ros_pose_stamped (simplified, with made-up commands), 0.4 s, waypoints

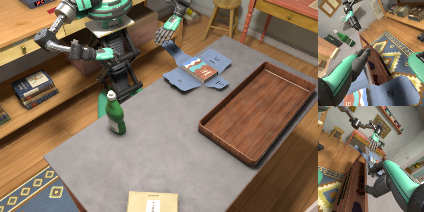R 458 -267 1113, 4 34 -94, 11 93 35, 34, tips 15 23 124, 23 71 126, 6 72 125, -10 40 66, -21 39 59. L 437 114 1096, 0 0 -100, -13 99 0, 30, tips 55 -104 75, 27 -143 97, 4 -153 102, -17 -144 98, -40 -123 85. Base. Camera 1439 -740 1967, -53 41 -74, 62 79 0
right_pose: {position: {x: 0.4575, y: -0.2675, z: 1.1132}, orientation: {x: 0.060, y: 0.982, z: 0.176, w: 0.012}}
right_gripper: {position: 0.0339}
right_thumb: {thumb_x: 0.0153, thumb_y: 0.0226, thumb_z: 0.1243}
right_index: {index_x: 0.0234, index_y: 0.0714, index_z: 0.1257}
right_middle: {middle_x: 0.0060, middle_y: 0.0715, middle_z: 0.1250}
right_ring: {ring_x: -0.0096, ring_y: 0.0397, ring_z: 0.0661}
right_little: {little_x: -0.0213, little_y: 0.0390, little_z: 0.0593}
left_pose: {position: {x: 0.4375, y: 0.1145, z: 1.0962}, orientation: {x: -0.067, y: 0.998, z: -0.001, w: 0.000}}
left_gripper: {position: 0.0297}
left_thumb: {thumb_x: 0.0553, thumb_y: -0.1035, thumb_z: 0.0746}
left_index: {index_x: 0.0266, index_y: -0.1432, index_z: 0.0969}
left_middle: {middle_x: 0.0042, middle_y: -0.1533, middle_z: 0.1015}
left_ring: {ring_x: -0.0174, ring_y: -0.1445, ring_z: 0.0977}
left_little: {little_x: -0.0402, little_y: -0.1226, little_z: 0.0854}
base: {forward: 0.0000, left: 0.0000, turn_left: 0.000}

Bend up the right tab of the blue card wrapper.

right_pose: {position: {x: 0.4607, y: -0.2657, z: 1.1123}, orientation: {x: 0.060, y: 0.983, z: 0.176, w: 0.011}}
right_gripper: {position: 0.0341}
right_thumb: {thumb_x: 0.0154, thumb_y: 0.0224, thumb_z: 0.1243}
right_index: {index_x: 0.0234, index_y: 0.0715, index_z: 0.1257}
right_middle: {middle_x: 0.0059, middle_y: 0.0716, middle_z: 0.1249}
right_ring: {ring_x: -0.0096, ring_y: 0.0398, ring_z: 0.0654}
right_little: {little_x: -0.0212, little_y: 0.0391, little_z: 0.0593}
left_pose: {position: {x: 0.4408, y: 0.1162, z: 1.0949}, orientation: {x: -0.067, y: 0.998, z: -0.002, w: -0.001}}
left_gripper: {position: 0.0298}
left_thumb: {thumb_x: 0.0560, thumb_y: -0.1034, thumb_z: 0.0745}
left_index: {index_x: 0.0265, index_y: -0.1430, index_z: 0.0975}
left_middle: {middle_x: 0.0042, middle_y: -0.1530, middle_z: 0.1021}
left_ring: {ring_x: -0.0176, ring_y: -0.1447, ring_z: 0.0979}
left_little: {little_x: -0.0403, little_y: -0.1226, little_z: 0.0854}
base: {forward: 0.0465, left: 0.0313, turn_left: 0.045}
